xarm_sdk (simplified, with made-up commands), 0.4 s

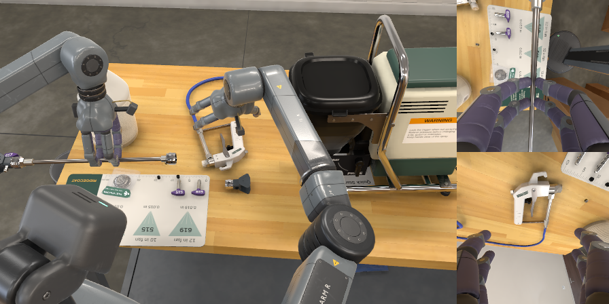R 829 151 175, 44 38 -81, -65 76 1, 151, tips 22 -88 176, 22 88 176, -22 87 176, -22 -88 176. L 517 326 229, -16 -7 -98, -90 -40 18, 3, tips 22 11 175, 22 -11 175, -22 -12 175, -22 10 175. Camera -63 -275 1090, 61 29 -74, 40 -91 -2
right.set_servo_cartesian([828.6, 151.5, 175.0, 179.5, 35.4, -139.8])
right.set_gripper_position(850)
right.move_thumb(22.1, -87.7, 175.6)
right.move_index(22.1, 87.6, 175.8)
right.move_middle(-22.1, 87.4, 175.5)
right.move_ring(-22.1, -88.0, 175.8)
left.set_servo_cartesian([516.9, 325.9, 229.0, 169.8, -0.1, -66.2])
left.set_gripper_position(17)
left.move_thumb(21.6, 11.1, 174.7)
left.move_index(22.1, -11.1, 175.0)
left.move_middle(-22.1, -11.9, 174.9)
left.move_ring(-22.1, 10.4, 174.8)

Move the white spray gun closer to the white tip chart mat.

right.set_servo_cartesian([856.2, 178.7, 103.8, 179.9, 36.1, -139.8])
right.move_thumb(22.1, -87.2, 175.2)
right.move_index(22.1, 87.1, 175.9)
right.move_middle(-22.1, 86.9, 175.6)
right.move_ring(-22.1, -87.9, 175.9)
left.set_servo_cartesian([516.8, 325.4, 230.8, 169.6, 0.6, -66.2])
left.set_gripper_position(0)
left.move_thumb(21.7, -18.6, 157.3)
left.move_index(22.1, 32.2, 146.4)
left.move_middle(-22.1, 30.1, 146.9)
left.move_ring(-22.1, -30.6, 147.1)
